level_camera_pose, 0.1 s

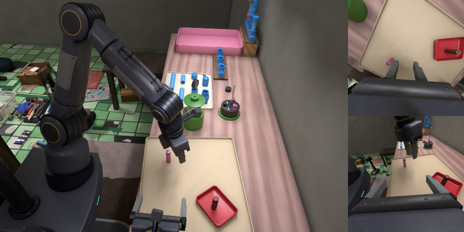R -31 645 341, 9 37 92, 100 0 -10, 110. L 19 656 515, 16 98 7, 42 0 -91, 40. Base. Camera 1587, 0 68 73, 100 0 0
R492661335509537592600500490110 L505664379516598507542500409040 B500500500

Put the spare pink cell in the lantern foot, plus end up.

L498665387516598507542500409040
